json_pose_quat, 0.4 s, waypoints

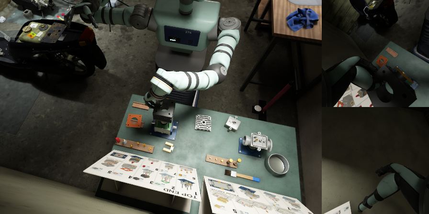R 407 -351 468, 84 48 -24, 54 -74 40, 81, tips 13 -10 103, 18 89 104, 3 90 105. L 565 -22 245, 3 34 -94, 1 94 34, 17, tips 13 -25 104, 18 -55 105, 3 -55 105. Base. Camera 933 93 969, -45 -12 -89, -24 97 -1
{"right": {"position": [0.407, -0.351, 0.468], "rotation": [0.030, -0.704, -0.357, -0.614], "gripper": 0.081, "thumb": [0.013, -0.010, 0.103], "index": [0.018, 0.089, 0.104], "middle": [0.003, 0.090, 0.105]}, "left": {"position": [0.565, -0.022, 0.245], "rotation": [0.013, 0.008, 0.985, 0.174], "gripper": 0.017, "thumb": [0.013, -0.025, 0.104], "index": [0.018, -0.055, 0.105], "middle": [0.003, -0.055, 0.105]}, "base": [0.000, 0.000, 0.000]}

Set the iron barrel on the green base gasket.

{"right": {"position": [0.406, -0.351, 0.468], "rotation": [0.030, -0.703, -0.357, -0.614]}, "left": {"position": [0.564, -0.022, 0.205], "rotation": [0.013, 0.007, 0.984, 0.179], "gripper": 0.002, "thumb": [0.016, -0.053, 0.092], "index": [0.017, -0.034, 0.097], "middle": [0.004, -0.045, 0.101]}}
